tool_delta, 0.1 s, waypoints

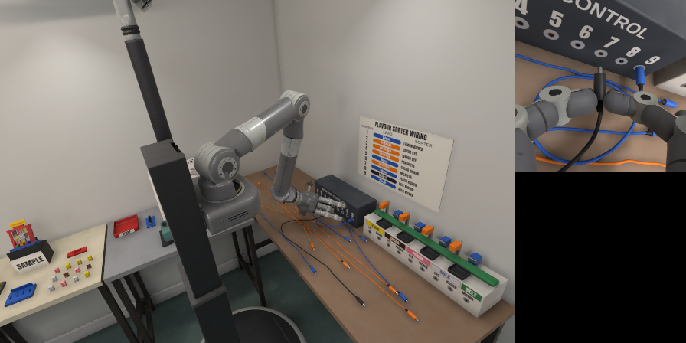R 241 807 1075, 80 58 12, 43 -43 -80, 5, tips 0 -15 159, 30 95 176, 0 13 160, -30 95 176. Base. Camera 882, -6 45 89, 99 14 0

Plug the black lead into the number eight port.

R482524521490490504495t500507496i500500500m500490494r500501500 B500500501
